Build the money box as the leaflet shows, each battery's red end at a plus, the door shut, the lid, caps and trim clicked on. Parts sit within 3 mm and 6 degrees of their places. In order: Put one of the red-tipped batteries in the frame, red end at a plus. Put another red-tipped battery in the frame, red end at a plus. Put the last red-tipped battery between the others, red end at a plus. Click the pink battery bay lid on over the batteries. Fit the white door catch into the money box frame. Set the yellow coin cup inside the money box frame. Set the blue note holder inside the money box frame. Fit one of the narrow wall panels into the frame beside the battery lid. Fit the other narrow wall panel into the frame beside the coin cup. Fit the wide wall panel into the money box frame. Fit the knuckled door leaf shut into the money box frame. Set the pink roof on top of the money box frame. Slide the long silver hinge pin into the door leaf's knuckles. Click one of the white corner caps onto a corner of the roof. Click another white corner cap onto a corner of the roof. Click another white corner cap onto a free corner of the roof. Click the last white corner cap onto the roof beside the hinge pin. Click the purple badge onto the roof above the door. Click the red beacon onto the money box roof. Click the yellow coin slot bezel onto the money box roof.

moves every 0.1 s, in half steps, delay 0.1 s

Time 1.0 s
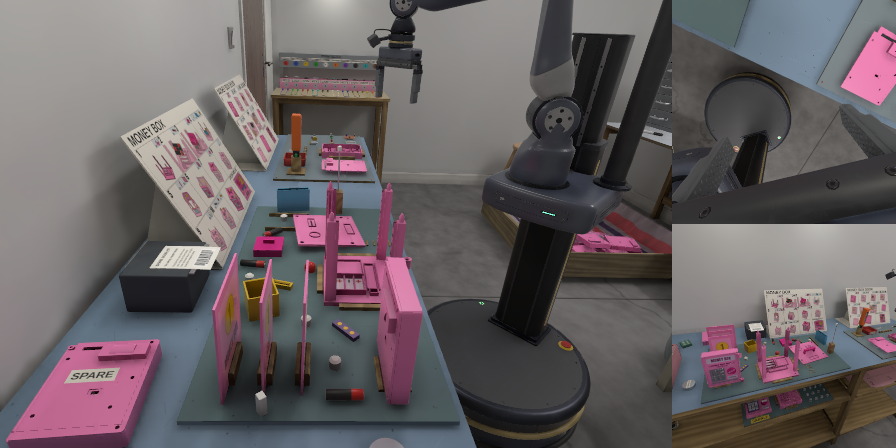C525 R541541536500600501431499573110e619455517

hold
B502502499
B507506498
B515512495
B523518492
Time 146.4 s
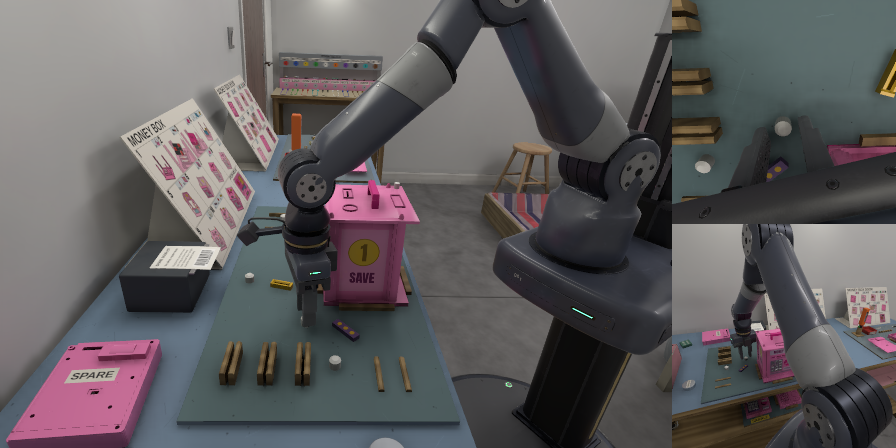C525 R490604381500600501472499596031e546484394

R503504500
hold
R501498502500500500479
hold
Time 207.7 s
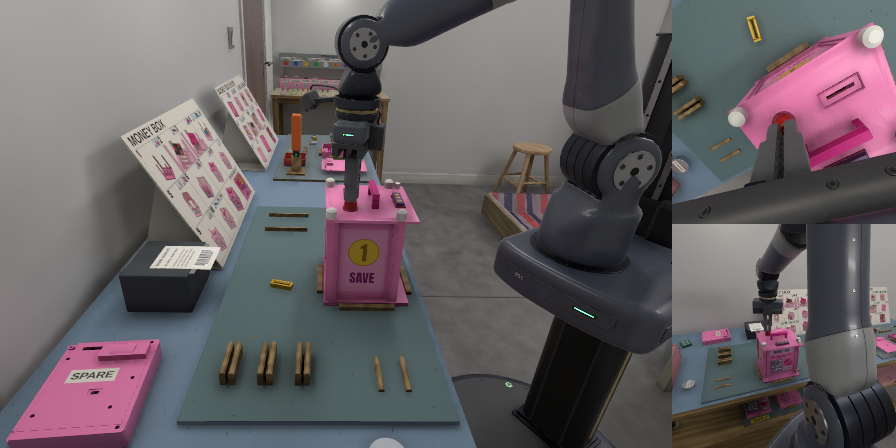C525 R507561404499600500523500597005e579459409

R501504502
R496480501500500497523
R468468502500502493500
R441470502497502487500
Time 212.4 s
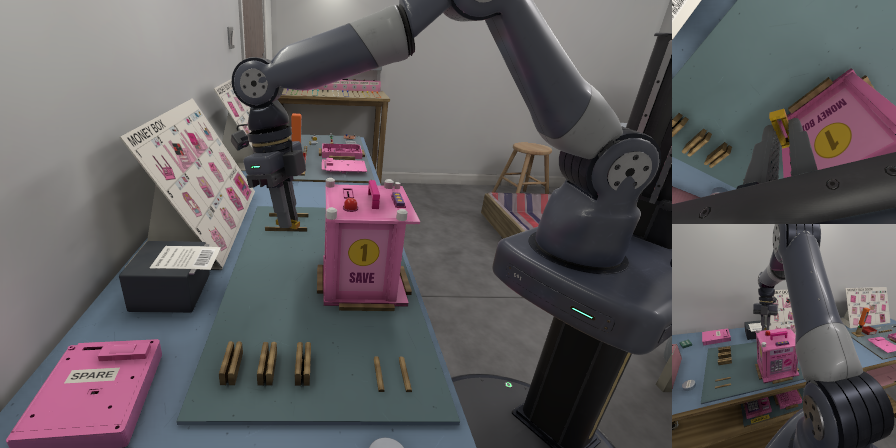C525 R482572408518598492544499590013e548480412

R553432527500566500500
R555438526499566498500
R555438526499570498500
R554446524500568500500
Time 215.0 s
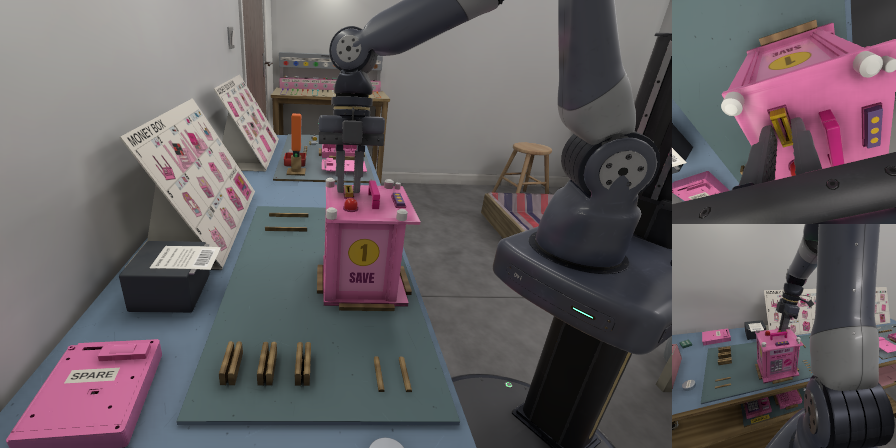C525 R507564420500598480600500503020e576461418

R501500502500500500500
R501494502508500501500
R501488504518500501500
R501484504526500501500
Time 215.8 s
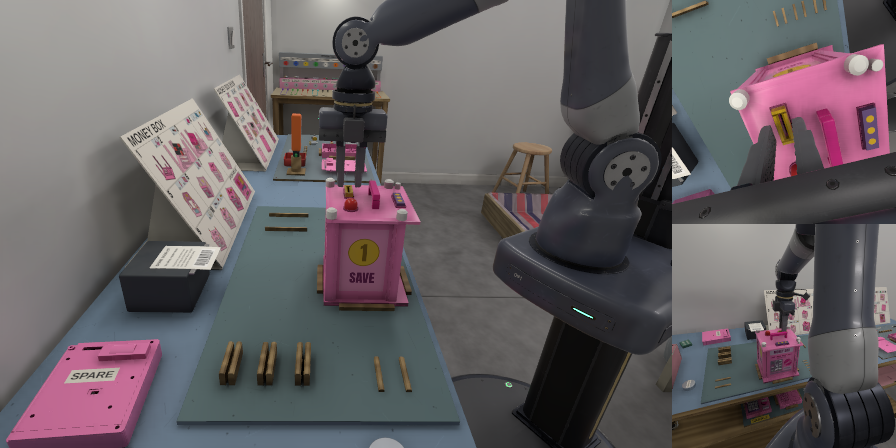C525 R506561421500600500600500503020e579459414

hold
R500500500500500500487
hold
hold
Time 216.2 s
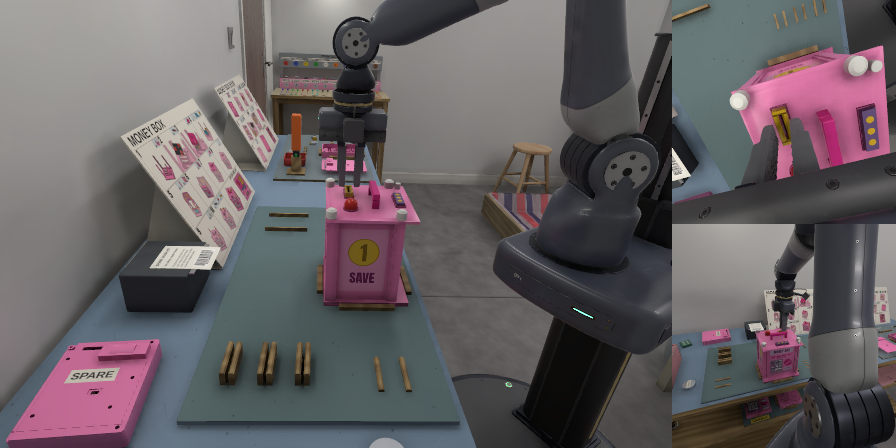C525 R507561421500600501600500503011e579459414

hold
R500504500
R502512499
R503516500
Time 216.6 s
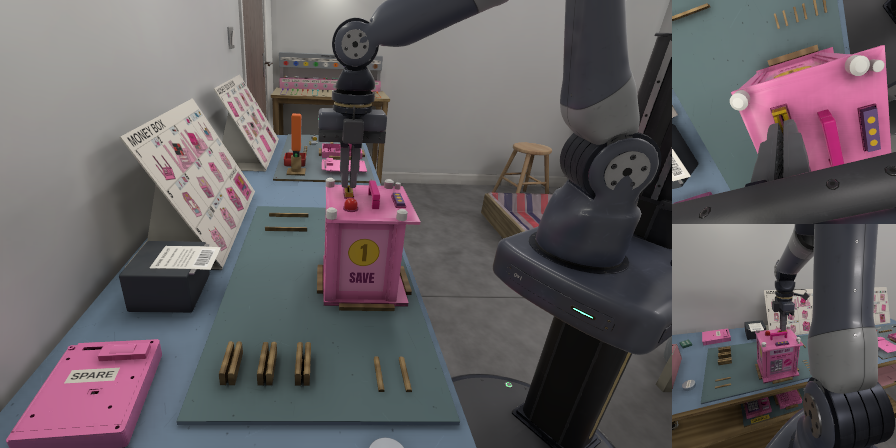C525 R506562421500600501600500503004e578459414

R501518502
R501522502
R500530500499500498500
R500532500
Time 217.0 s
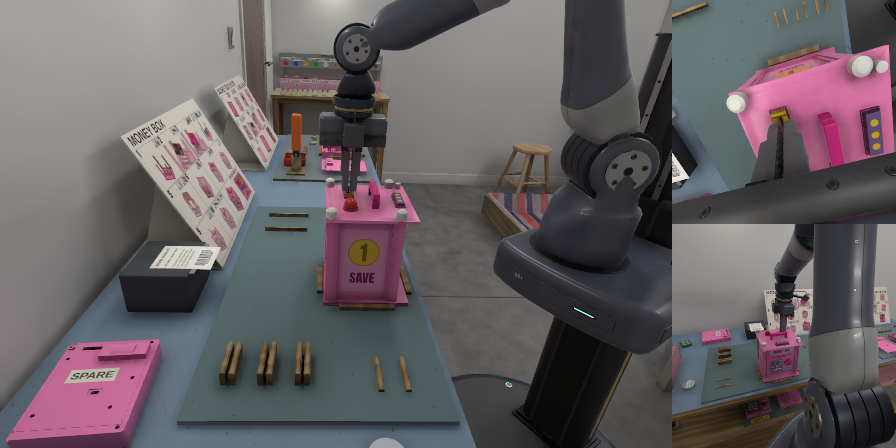C525 R507563421499600501600501503004e578459414

hold
hold
R503506500
R504476499500500497540
R514436499500500500540
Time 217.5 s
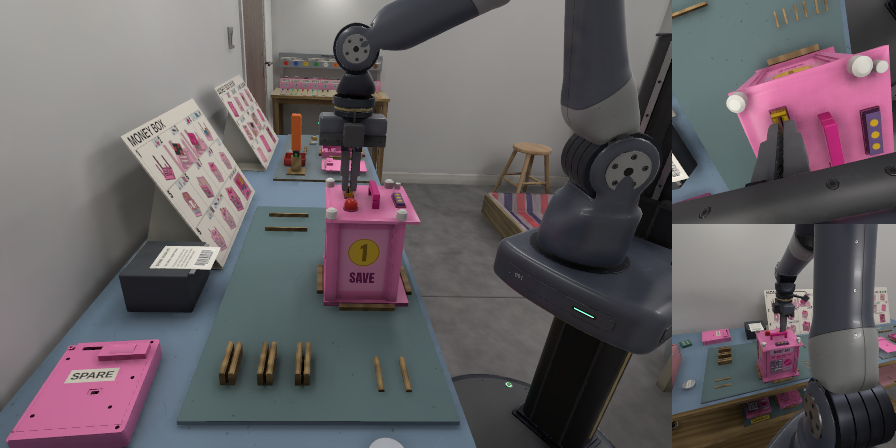C525 R507563421500600500600500503004e578460414

R526406498500500503540
R543404497500500500540
R550414497500500500538
R545434496
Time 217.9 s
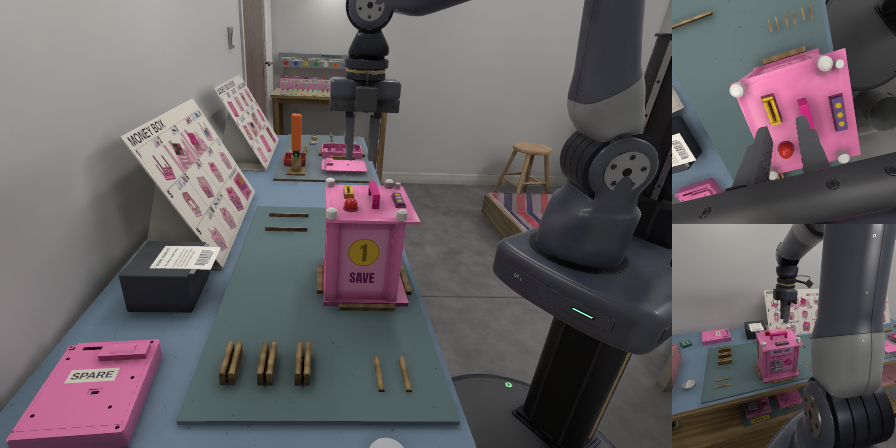C525 R512546420500600501600500503031e590455413

R533452497
R517476499
hold
hold
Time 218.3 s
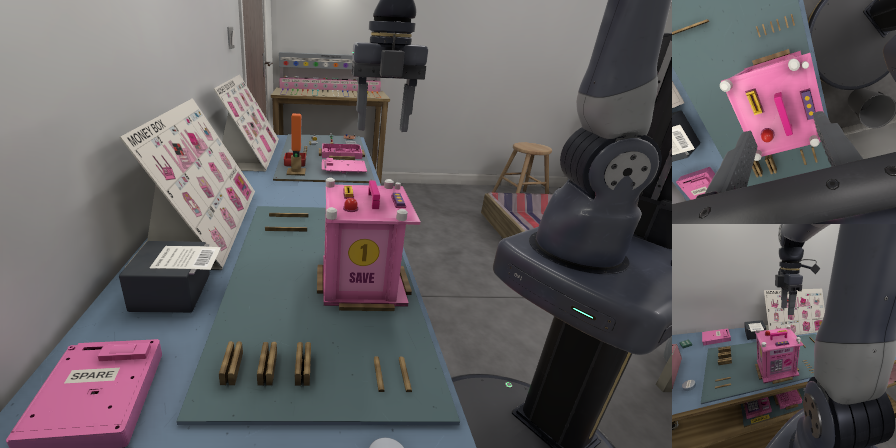C525 R519535420499600501600501503060e600453413

hold
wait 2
R498500501
hold
hold
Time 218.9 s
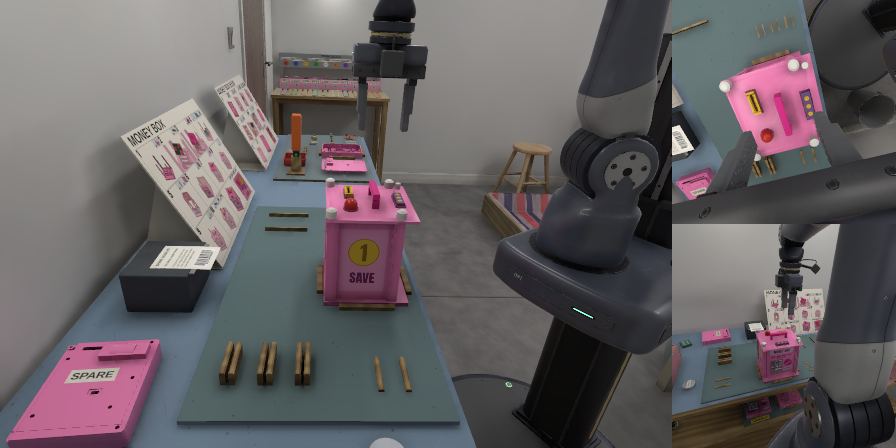C525 R519536420500600501600500503060e600453413

R500500500
hold
hold
hold
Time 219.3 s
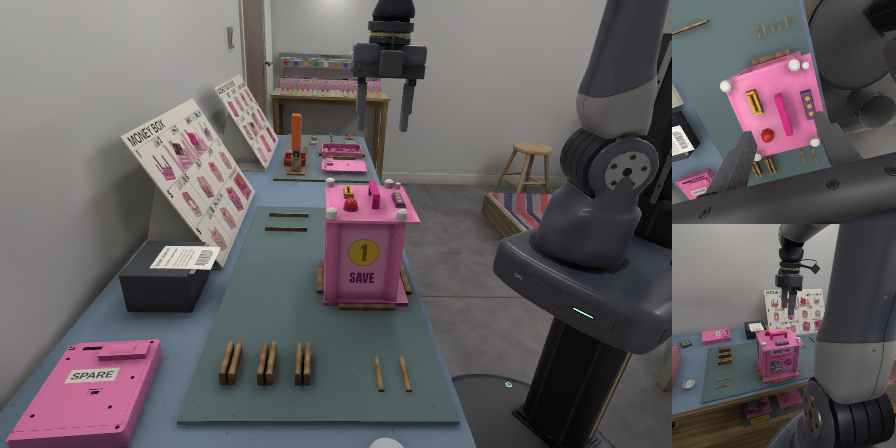C525 R519536420500600501600500503060e600453413

hold
hold
hold
hold
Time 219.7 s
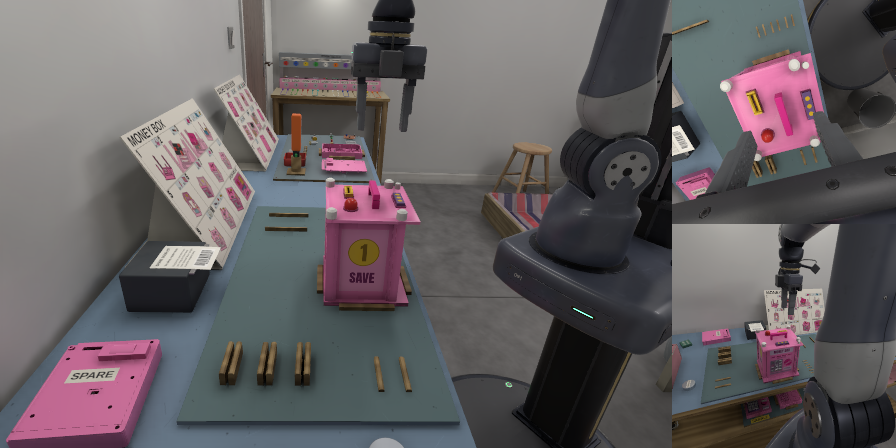C525 R519536420500600501600500503060e600453413

done
